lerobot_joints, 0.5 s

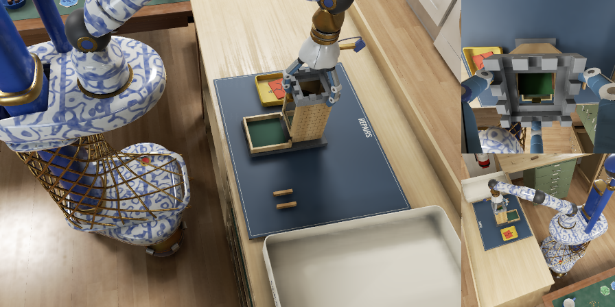R joints 4 48 -48 58 32 86 79, 574 -253 1053, -2 -2 -100, -52 -85 3, 107, tips 0 -70 146, 55 30 147, -47 23 147. Torso joints 533. Base. Camera 249 -862 1769, 11 53 -84, 98 -20 1
{"j1.pos": 3.7, "j2.pos": 48.5, "j3.pos": -47.6, "j4.pos": 57.8, "j5.pos": 32.0, "j6.pos": 85.9, "j7.pos": 79.3, "grip.pos": 76, "thumb_x.pos": 0.0, "thumb_y.pos": -69.8, "thumb_z.pos": 146.1, "index_x.pos": 54.9, "index_y.pos": 30.3, "index_z.pos": 146.9, "middle_x.pos": -47.0, "middle_y.pos": 23.3, "middle_z.pos": 146.8, "t1.pos": 532.9, "forward.pos": 0.0, "left.pos": 0.0, "turn_left.pos": 0.0}

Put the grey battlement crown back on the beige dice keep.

{"j1.pos": 3.9, "j2.pos": 48.7, "j3.pos": -47.4, "j4.pos": 57.8, "j5.pos": 32.2, "j6.pos": 85.8, "j7.pos": 79.2, "grip.pos": 65, "thumb_x.pos": 2.0, "thumb_y.pos": -48.1, "thumb_z.pos": 147.9, "index_x.pos": 34.0, "index_y.pos": 8.0, "index_z.pos": 145.0, "middle_x.pos": -39.4, "middle_y.pos": 16.9, "middle_z.pos": 145.9, "t1.pos": 532.8, "forward.pos": -0.1, "left.pos": 0.0, "turn_left.pos": 0.0}
